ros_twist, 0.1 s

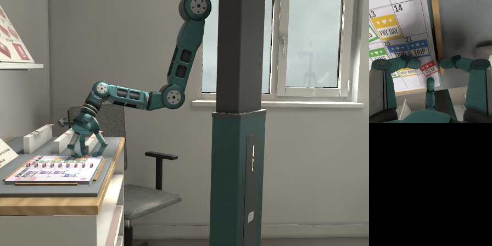R 335 314 880, 3 -2 -100, -7 -100 2, 44, tips 0 -30 136, 27 15 136, -26 15 136. Base. Camera -799 1478 1205, 52 -84 -12, -85 -53 2

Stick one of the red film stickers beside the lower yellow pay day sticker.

twist: {linear: {x: 0.000, y: 0.000, z: 0.000}, angular: {x: 0.00, y: 0.00, z: 0.00}}
gripper: {position: 0.041}
thumb: {thumb_x: 0.000, thumb_y: 0.020, thumb_z: -0.001}
index: {index_x: -0.030, index_y: -0.010, index_z: -0.020}
middle: {middle_x: 0.030, middle_y: -0.027, middle_z: -0.014}
cmd_vel: {linear: {x: 0.000, y: 0.000}, angular: {z: 0.00}}
